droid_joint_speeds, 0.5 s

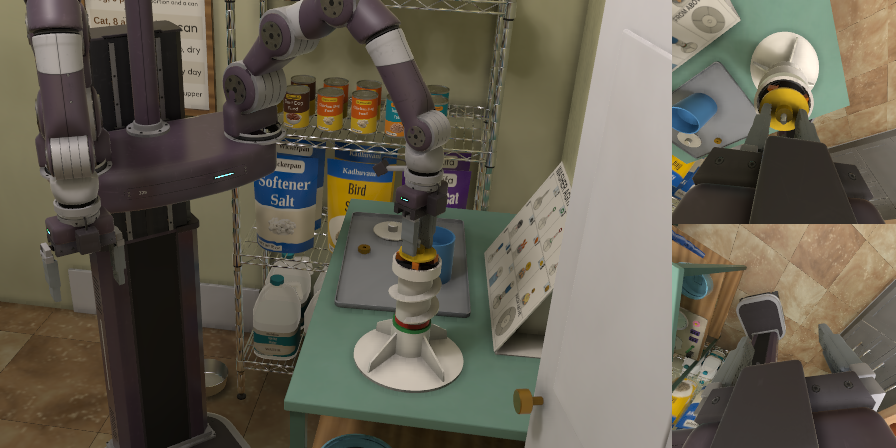R joints 16 5 32 121 0 21 -16, 320 -261 273, 0 0 -100, 0 -100 0, 94. L joints 17 38 9 96 0 36 -5, 470 310 261, 0 0 -100, 20 -98 0, 36. Torso joints 851. Base. Camera 1468 -553 968, -74 50 -46, 55 84 3

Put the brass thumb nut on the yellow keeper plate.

[0.00, 0.00, 0.00, 0.00, 0.00, 0.00, 0.00, 0.00, 0.16, -0.29, 0.06, 0.29, 0.00, -0.06, -0.25, 0.61, 0.000, 0.000, 0.000, 0.000]
